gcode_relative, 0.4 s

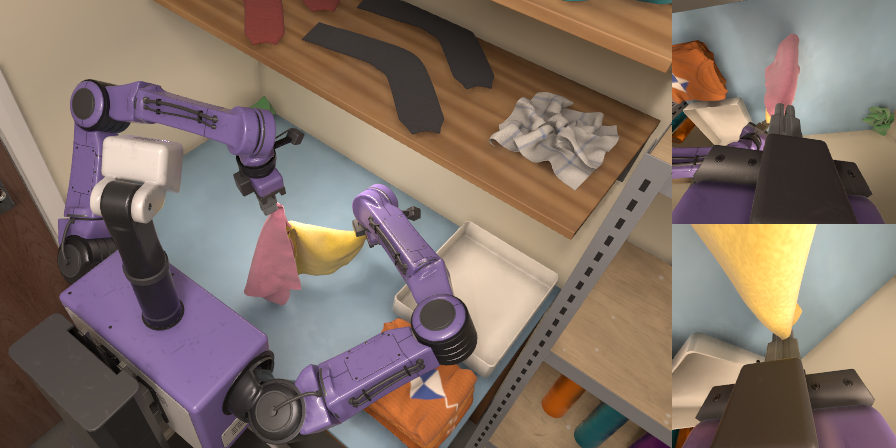R 570 -88 131, 35 18 -92, 52 78 35, 4. L 341 25 352, 14 -1 -99, 35 93 4, 3. Base. Camera -197 -507 1189, 53 37 -76, 61 -79 4

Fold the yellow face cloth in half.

T1 G91 G1 X-45.4 Y-6.0 Z-12.5 A1.8 B8.7 C-8.5 S2.5
T2 G91 G1 X7.5 Y18.2 Z-0.4 A1.3 B1.4 C-13.7 S0.0
